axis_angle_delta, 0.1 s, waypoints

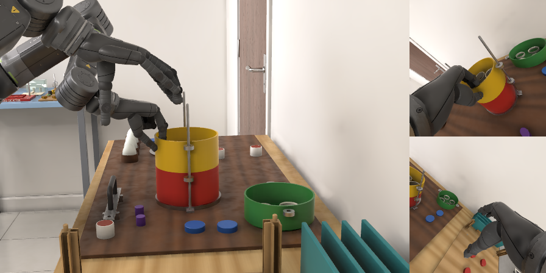R 468 -261 302, 25 5 -97, 95 17 26, 96, tips 15 -12 123, 21 106 124, 4 106 125, -13 107 122, -28 104 102. L 492 65 155, 35 16 -92, -84 -39 -38, 1, tips 14 -39 124, 24 -54 126, 5 -55 126, -10 -43 56, -22 -41 51. Base. Camera 497 -1108 456, 9 97 -24, 100 -9 -2

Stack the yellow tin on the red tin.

right position: 0.0 0.1 0.0; rotation: -0.19 0.73 -0.66 0.4
left position: 0.0 0.0 -0.2; rotation: 0.85 -0.39 0.35 0.2; gripper: 0.3; thumb: 0.1 0.0 0.0; index: -0.1 -0.2 -0.1; middle: 0.1 -0.1 -0.1; ring: 0.0 0.0 0.0; little: 0.0 0.0 0.0
base: 0.0 0.0 0.0
